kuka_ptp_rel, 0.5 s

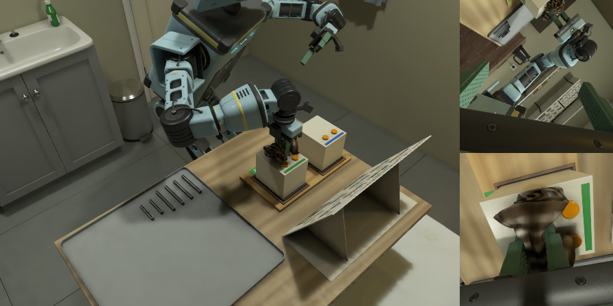R joints 120 61 -79 105 -87 101 -24, 495 -335 161, 0 0 -100, 94 -35 0, 19. L joints 87 59 -51 124 -46 45 -107, 417 91 256, -4 -98 -20, 55 -19 81, 110. Torso joints 368. Base. Camera 840 -1193 1029, -38 61 -69, 87 50 -4

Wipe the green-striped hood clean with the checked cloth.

R: PTP_REL {A1 0.73, A2 2.22, A3 -1.33, A4 -1.07, A5 -0.02, A6 -0.53, A7 -3.28}
R: GRIP(10.8)
L: PTP_REL {A1 -0.42, A2 0.02, A3 0.06, A4 -0.27, A5 0.22, A6 0.16, A7 -0.52}
SET_torso({t1 1.3})
